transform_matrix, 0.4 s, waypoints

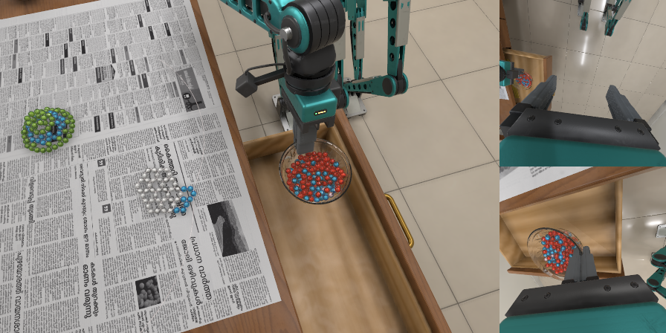R 527 -384 768, 28 0 -96, -96 1 -28, 4. L 402 -80 1053, 0 0 -100, 0 100 0, 94. Camera 753 -544 1253, -40 11 -91, 28 96 0
right matrix: -0.012 -0.959 0.283 0.527 -1.000 0.011 -0.004 -0.384 0.001 -0.283 -0.959 0.768; gripper: 0.004
left matrix: -1.000 0.001 0.000 0.402 0.001 1.000 0.000 -0.080 0.000 0.000 -1.000 1.053; gripper: 0.094

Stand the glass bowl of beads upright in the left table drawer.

right matrix: -0.012 -0.959 0.284 0.527 -1.000 0.011 -0.005 -0.380 0.002 -0.284 -0.959 0.727; gripper: 0.000
left matrix: -1.000 0.001 0.000 0.402 0.001 1.000 0.000 -0.079 0.000 0.000 -1.000 1.053
